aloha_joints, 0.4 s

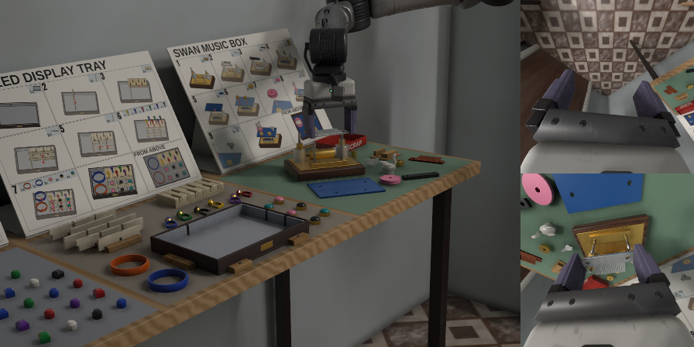R joints 45 78 -51 81 83 -83 -23, 449 -624 102, -1 1 -100, 39 -92 -1, 77. L joints 88 10 -83 91 88 -97 81, 497 -48 232, 0 0 -100, 0 -100 0, 94. Torso joints 368. Base. Camera 1999 -544 479, -95 -14 -29, -14 99 -3
[1.531, 0.168, -1.440, 1.583, 1.533, -1.696, 1.410, 1.00, 0.787, 1.359, -0.897, 1.406, 1.448, -1.456, -0.399, 0.82, 0.368, 0.000, 0.000, 0.000]

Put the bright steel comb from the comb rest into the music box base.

[1.531, 0.168, -1.440, 1.583, 1.533, -1.696, 1.410, 1.00, 0.793, 1.343, -0.897, 1.381, 1.430, -1.453, -0.394, 0.71, 0.368, 0.000, 0.000, 0.000]
